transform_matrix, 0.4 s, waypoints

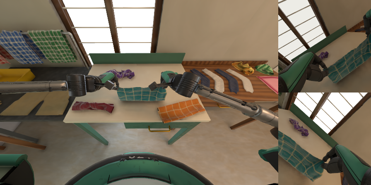R 446 -129 1023, 25 -2 -97, 96 8 25, 0, tips 12 42 124, 19 51 125, 6 45 63, -10 43 56, -22 41 51. L 442 123 1018, 20 -25 -95, -95 17 -25, 0, tips 15 -41 124, 16 -56 125, 7 -45 63, -10 -43 56, -22 -42 51. Base. Head 0 48. Camera 96 0 1392, 64 0 -77, 0 -100 0
right matrix: -0.074 0.964 0.254 0.446 0.997 0.081 -0.016 -0.129 -0.036 0.251 -0.967 1.023; gripper: 0.000; thumb: 0.012 0.042 0.124; index: 0.019 0.051 0.125; middle: 0.006 0.045 0.063; ring: -0.010 0.043 0.056; little: -0.022 0.041 0.051
left matrix: -0.225 -0.954 0.199 0.442 -0.954 0.174 -0.246 0.123 0.200 -0.245 -0.949 1.018; gripper: 0.000; thumb: 0.015 -0.041 0.124; index: 0.016 -0.056 0.125; middle: 0.007 -0.045 0.063; ring: -0.010 -0.043 0.056; little: -0.022 -0.042 0.051
base: 0.000 0.000 0.000
head: 0.001 0.839

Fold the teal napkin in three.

right matrix: -0.063 0.949 0.308 0.476 0.996 0.081 -0.046 -0.129 -0.069 0.304 -0.950 1.016; thumb: 0.017 0.055 0.119; index: 0.019 0.038 0.120; middle: 0.007 0.045 0.063; little: -0.021 0.041 0.051
left matrix: -0.236 -0.939 0.250 0.473 -0.952 0.172 -0.254 0.121 0.196 -0.298 -0.934 1.011; thumb: 0.016 -0.052 0.120; index: 0.017 -0.046 0.122; little: -0.021 -0.041 0.051
